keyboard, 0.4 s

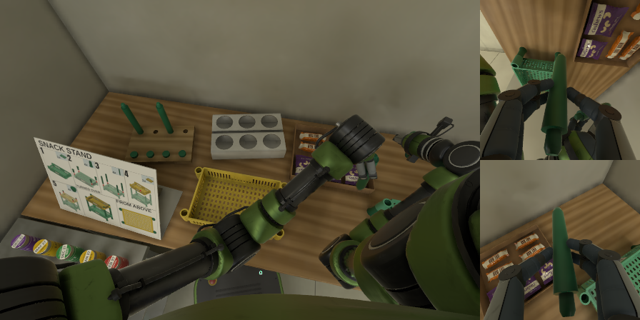R 520 551 368, 46 74 48, 76 -5 -65, 17, tips 0 -16 144, 12 18 146, -12 18 146. L 358 536 291, 53 84 -12, 20 2 98, 17, tips 0 16 144, 12 -17 145, -12 -18 146. Base. Camera 812, 0 86 51, 100 0 0

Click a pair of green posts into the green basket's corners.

R> d86 r12 s60 k4 e25 j25 x15 L> d80 f1 s24 e4 l1 x15
